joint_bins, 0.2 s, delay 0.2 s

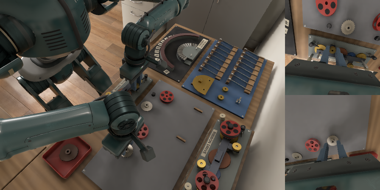R joints 107 38 -109 98 -78 80 -123, 473 -164 41, -1 0 -100, 0 -100 0, 28. L joints 92 24 -88 113 93 -92 89, 364 40 45, 0 1 -100, -1 -100 -1, 20. Torso joints 265. Base. Camera 604 -290 550, -31 49 -81, 82 57 2

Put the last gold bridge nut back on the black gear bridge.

128 128 128 128 128 128 128 64 128 128 128 128 128 128 128 1 128 128 128 128
